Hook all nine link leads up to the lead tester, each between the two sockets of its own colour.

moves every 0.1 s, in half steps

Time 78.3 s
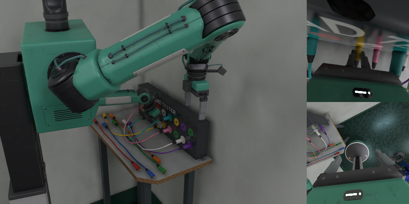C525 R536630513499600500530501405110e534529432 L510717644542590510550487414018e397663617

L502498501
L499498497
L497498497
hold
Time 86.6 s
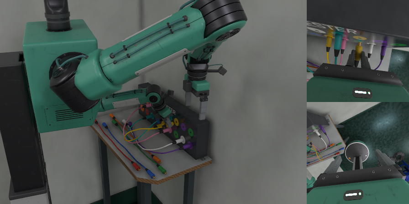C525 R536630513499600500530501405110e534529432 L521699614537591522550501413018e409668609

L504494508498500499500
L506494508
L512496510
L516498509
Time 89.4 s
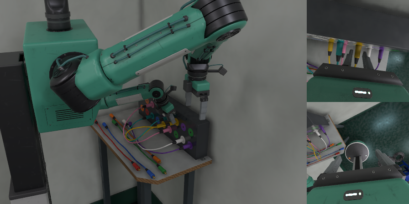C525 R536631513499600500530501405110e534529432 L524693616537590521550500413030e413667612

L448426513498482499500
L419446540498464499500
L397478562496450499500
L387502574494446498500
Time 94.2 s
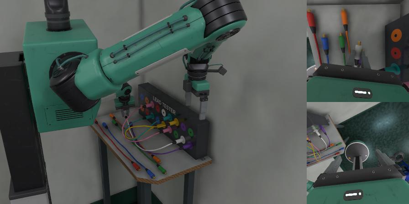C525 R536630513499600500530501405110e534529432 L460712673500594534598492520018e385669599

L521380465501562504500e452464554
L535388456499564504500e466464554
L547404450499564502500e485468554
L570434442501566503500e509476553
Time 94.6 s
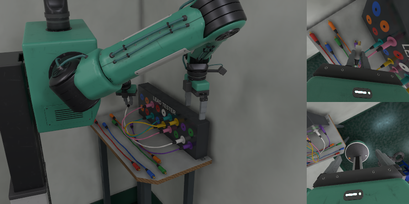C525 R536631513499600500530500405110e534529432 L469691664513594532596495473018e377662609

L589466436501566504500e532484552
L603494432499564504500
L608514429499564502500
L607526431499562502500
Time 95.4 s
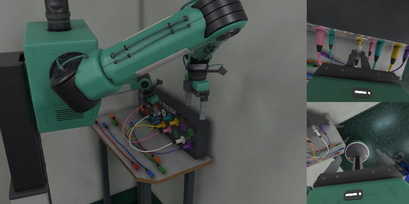C525 R536631513499600500530501405110e534529432 L505697641528595516550500414018e396660622

hold
L498498499500500500500
hold
hold
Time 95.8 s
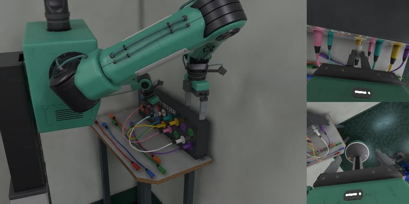C525 R536630513499600500530501405110e534529432 L505697641528595516550500413018e397660622

L502498501
L504498501500502500500
L507498504
L512500508502502501500
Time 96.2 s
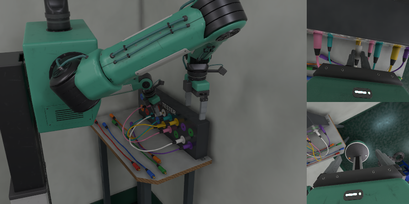C525 R536630513499600500530501405110e534529432 L506697642528595516549500413018e398660623

L518500510
L520498510
L523498513
L521498513
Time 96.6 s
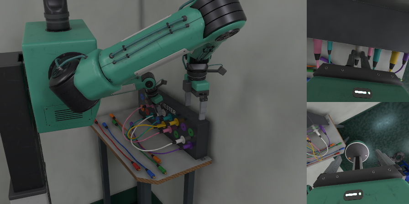C525 R536630512499600500530501405110e534529432 L509697644527595515548500413018e402659624

hold
hold
L512500508
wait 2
L508500507
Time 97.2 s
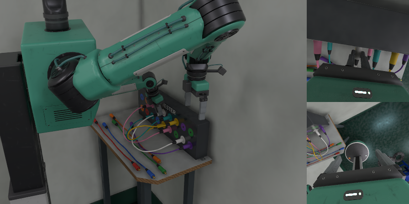C525 R535630512499600500530501405110e534529432 L509697643526595515549500413018e404659624

L505500504
L502500501
L498500499
hold
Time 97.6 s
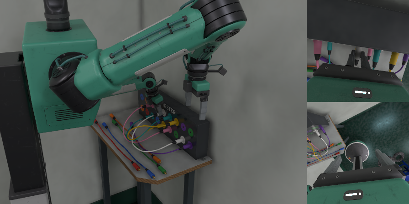C525 R536631513499600500530501405110e534529432 L509697643527595516549500413018e402659624

L498500499
hold
hold
L498498499500500500512
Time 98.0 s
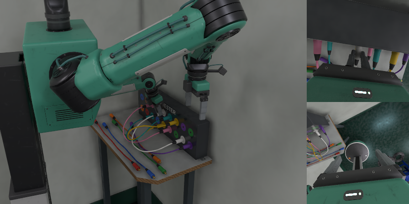C525 R536630513499600500530501405110e534529432 L509698643528595516549500413018e402659624

hold
L499498497
hold
L497494497
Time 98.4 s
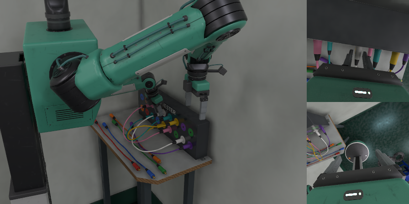C525 R536630513499600500530501405110e534529432 L509698644528595516549500413030e402659624

L490478497500498500500
L482456490
L475436467501510498500
L471430439501524498500
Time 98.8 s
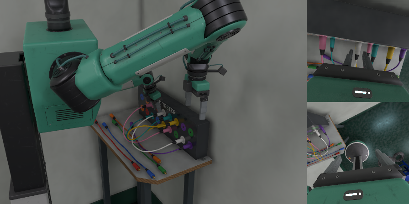C525 R536631513499600500530501405110e534529432 L506690641529595515547500412030e399658625

L478454403499542497500
L489484375497558497500
L495506362497564495500
L498512365497564495500
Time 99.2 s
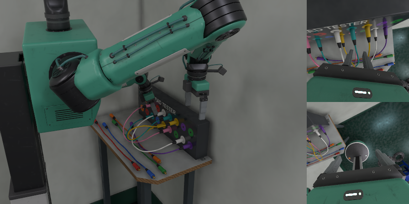C525 R536630513499600500530501405110e534529432 L503685617535594503511499401030e394657626

L500522366497564495500
L502530366497564495500
L503538369497562495500
L504542371497562495500e532520477
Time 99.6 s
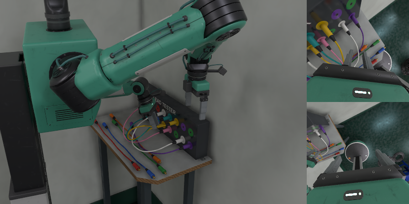C525 R536630513499600500530500405110e534529432 L504691590535593486466498406030e397658624

L509556383497562495500e539522475
L516570396497564495500e547520477
L521584412497562495500
L523586427497558495500
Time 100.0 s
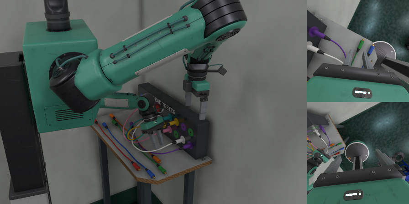C525 R536630513499600500530501405110e534529432 L507706568527591470427499431030e406663619

L518568449497544497500
L510544468499528497500
L503520484501514498500
L499506496
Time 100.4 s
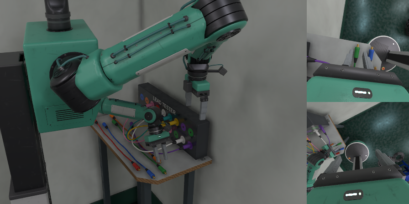C525 R536631513499600500530501405110e534529432 L510716560521591464413500450030e413664617

hold
hold
L497518501
L497538503500498500500
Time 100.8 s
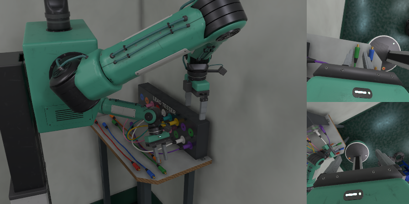C525 R536630513499600500530501405110e534529432 L510717560521591464413500450030e413664617

L497550503
L497550503
L497540501
L498528499
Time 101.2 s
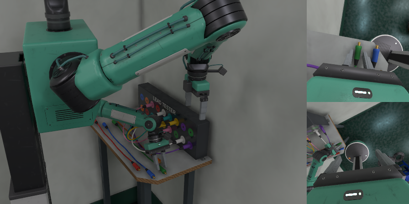C525 R536630513499600500530501405110e534529432 L510728561521591464414500450030e412665615

L499514497
L498504499500500500500
hold
hold
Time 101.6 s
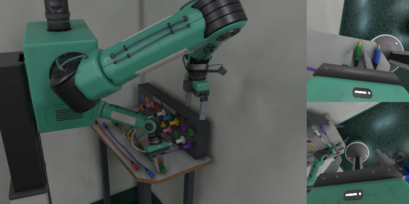C525 R536630513499600500530501405110e534529432 L510730561521591463414500450030e412666614

L498498499500500500470
hold
hold
hold
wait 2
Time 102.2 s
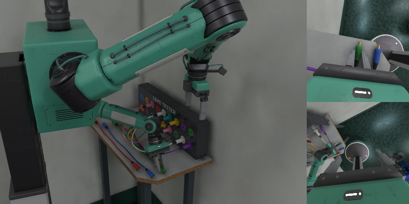C525 R536630513499600500530501405110e534529432 L510730561521591463414500450018e412666614

L495482488500496500500
L484466476503494499500
L453458471507488498500
L420456475511480497500e423502491
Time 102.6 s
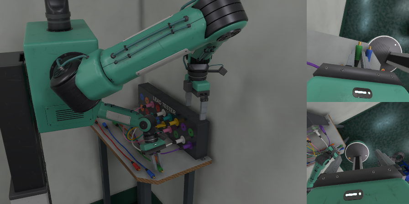C525 R536631513499600500530501405110e534529432 L506725557523591467416501446018e408666614

L397454495514470496500e392494489
L392454523518460495500
L426454557525452493500
L475452580529448494500
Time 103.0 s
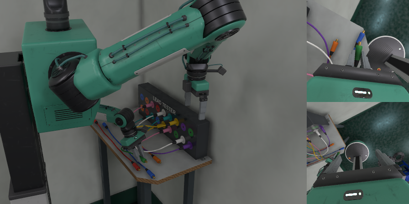C525 R535630512499600500530501405110e534529432 L485714563535593491438515423018e385663611

L520454592529446494500
L546456594527446494500
L563460593527446494500
L573466590529448494500
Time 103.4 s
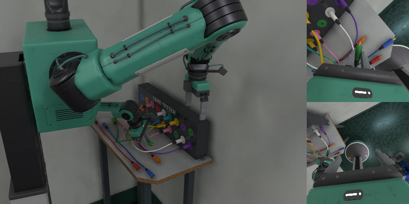C525 R536631513499600500530501405110e534529432 L493706580536591519468531410018e388667605

L580472586529448494500
L581484582530446492500
L576508580530446492500
L566534577527446494500
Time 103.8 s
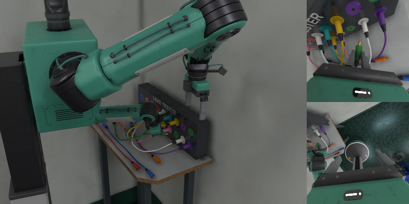C525 R536631513499600500530501405110e534529432 L511704601525581553510552415018e406673597

L555556574527448494500
L542566567525454493500
L528556553518466495500
L518536535511478497500
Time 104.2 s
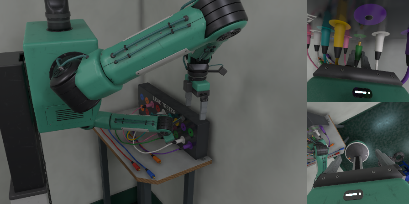C525 R536631513499600500530501405110e534529432 L519716614509571570536563432018e420674589

L509516518
hold
hold
hold
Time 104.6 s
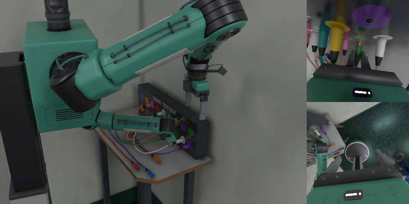C525 R536630512499600500530501405110e534529432 L520718615507570571538564433018e423674589

L500500500
hold
L502498501501498498500
L501496503
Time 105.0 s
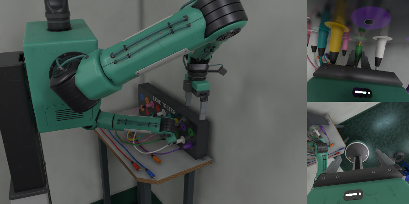C525 R536631512499600500530501405110e534529432 L520718615507570571539564434018e423674589

L505496504501498498500
L508496507503498499500
L514496509
L516498509
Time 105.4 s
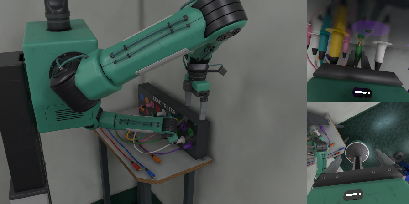C525 R536630512499600500530501405110e534529432 L522717617507569572540565435018e426674589

L516498509
L519498512
L519498514
L522498515
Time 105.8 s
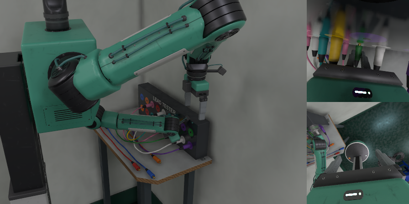C525 R535630512499600500530501405110e534529432 L524717617505569572540565435018e429673588

hold
hold
hold
hold
hold
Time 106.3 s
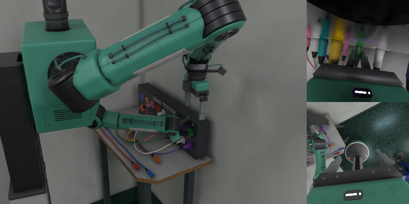C525 R536630512499600500530501405110e534529432 L525717618505569572540565435018e430673589

L510498509
L506498506
L501498504
L497498501
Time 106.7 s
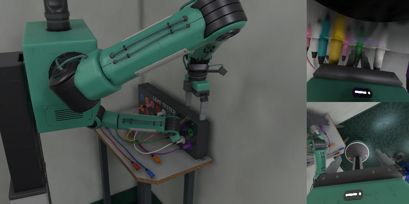C525 R536631512499600500530501405110e534529432 L525717618506569572540565435018e429673589

hold
hold
L497498501501500498512
hold
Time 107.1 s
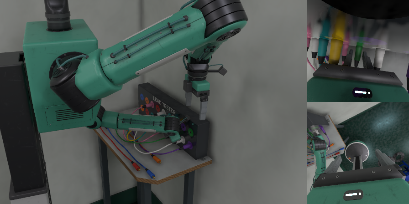C525 R536630512499600500530501405110e534529432 L525717618506569572540564435030e428673589

hold
hold
L497496497
L500484485500502500500e507498504
L505470472
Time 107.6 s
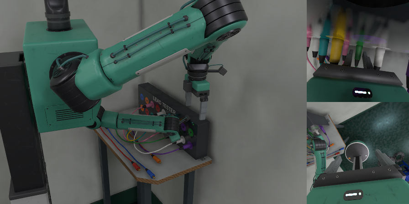C525 R536630513499600500530501405110e534529432 L525717618507569572540564435030e428673589

L512452455499498497500
L514436442497492497500
L500420446496484492500
L478414464495478490500
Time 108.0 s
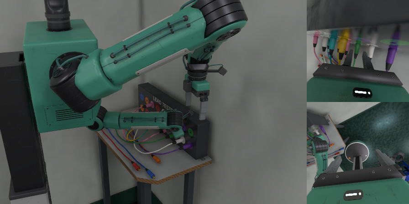C525 R536631512499600500530501405110e534529432 L527703606505570571545562436030e432673584

L446422504492472487500e479510466
L421434545489466482500e456518438
L403448570489464482500e447518408
L396462579491464482500e459510395
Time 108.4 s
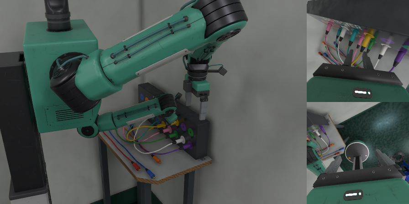C525 R536630513499600500530501405110e534529432 L513689612499576565566550443030e424677571

L394476584490464484500e466504420
L395488587492466485500
L399496590492468485500
L399500594492468485500
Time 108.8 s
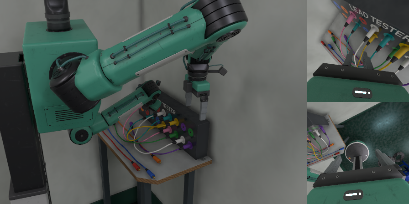C525 R536631512499600500530501405110e534529432 L491686630493581559583537458030e416677562

L401502595490468484500
L405504590490468484500
L406510588492470485500
L405514590492468485500
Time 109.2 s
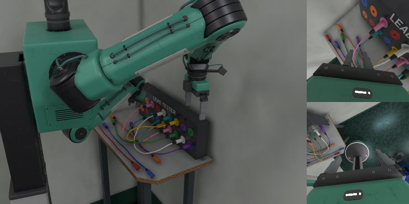C525 R536630513499600500530501405110e534529432 L471687650490586550594525477030e411678566

L407520588490468484500e489500534
L410530587491466482500e493498536
L416550583491464482500
L424568575489464482500
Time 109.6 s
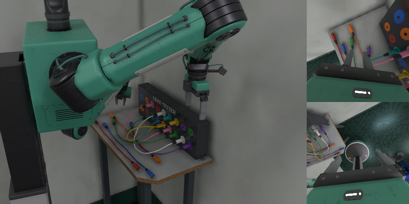C525 R536630513499600500530501405110e534529432 L452694668490591541599511500030e410677572

L437588560490468484500
L453596544492472485500
L472582523493478489500
L487556508496486492500
